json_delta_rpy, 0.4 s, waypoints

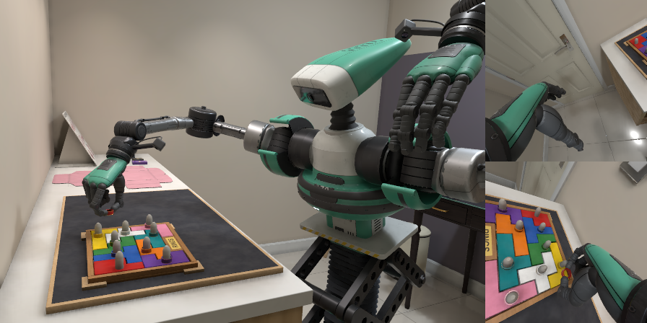R 618 -265 72, -1 0 -100, 87 49 -1, 8, tips 18 30 107, 18 62 108, 6 44 64, -10 41 58, -22 41 52. L 401 348 308, 0 0 -100, -100 0 0, 96, tips 15 12 123, 21 -106 124, 4 -106 125, -13 -107 122, -28 -104 102. Base. Camera 902 573 348, -63 -76 -16, -77 63 4

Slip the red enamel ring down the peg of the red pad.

{"right": {"position": {"x": 40.8, "y": 161.4, "z": -0.1}, "rotation": {"roll": 0.1, "pitch": -0.2, "yaw": 0.0}, "grip": 0.00, "thumb": {"thumb_x": 0.0, "thumb_y": 2.6, "thumb_z": -1.3}, "index": {"index_x": 0.9, "index_y": -5.1, "index_z": -2.5}, "middle": {"middle_x": 0.0, "middle_y": -0.1, "middle_z": -0.3}, "ring": {"ring_x": 0.0, "ring_y": 0.3, "ring_z": -0.3}, "little": {"little_x": 0.3, "little_y": 0.2, "little_z": -0.3}}, "left": {"position": {"x": 0.3, "y": 0.1, "z": 0.2}}}
